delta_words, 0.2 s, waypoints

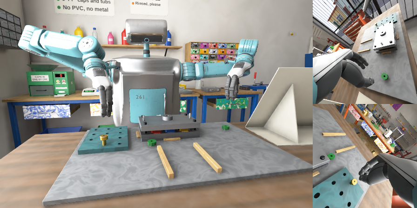R -157 125 503, 0 100 0, 42 0 -91, 0, tips 15 41 124, 24 52 125, 6 52 125. L 307 100 671, 0 100 0, 63 0 77, 41, tips 15 -19 124, 24 -75 125, 7 -75 126. Base. Camera 1136, 0 19 98, 100 0 0

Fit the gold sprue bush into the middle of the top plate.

R left 2 down 15 near 2 open 30t500482500i501518500m501518500 L close 1t500500500i501500500m500500500 B500500500
